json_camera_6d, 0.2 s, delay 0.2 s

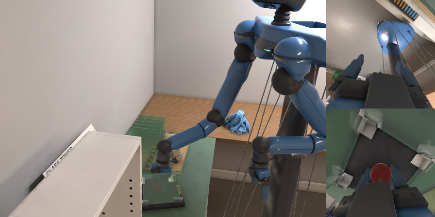R -23 401 1619, -13 95 28, -75 -28 60, 54. L 426 354 1411, 10 90 42, -14 -40 91, 94. Base. Camera 1060, 2 -92 -40
{"right": {"position": [-0.023, 0.401, 1.619], "rotation": [-0.647, 0.128, -0.752, -0.751, -0.280, 0.598], "gripper": 0.054}, "left": {"position": [0.426, 0.354, 1.411], "rotation": [-0.986, 0.147, -0.085, -0.137, -0.401, 0.906], "gripper": 0.094}, "base": [0.000, 0.000, 0.000]}

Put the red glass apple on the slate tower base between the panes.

{"right": {"position": [-0.024, 0.401, 1.619], "rotation": [-0.647, 0.128, -0.752, -0.751, -0.279, 0.599], "gripper": 0.080}, "left": {"position": [0.426, 0.354, 1.411], "rotation": [-0.986, 0.147, -0.085, -0.137, -0.401, 0.906], "gripper": 0.094}, "base": [0.000, 0.000, 0.000]}
